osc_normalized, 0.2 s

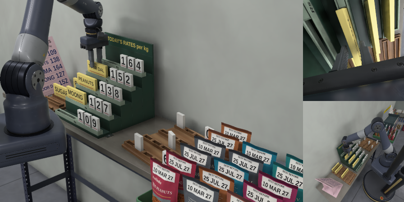R 416 327 203, 0 0 -100, -96 -29 0, 27. Base. Camera -165 -1448 762, 40 84 -37, 90 -43 -2

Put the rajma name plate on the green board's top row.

[-0.001, 0.001, 0.008, 0.000, 0.000, 0.000, 0.48, 0.000, 0.000, 0.000]
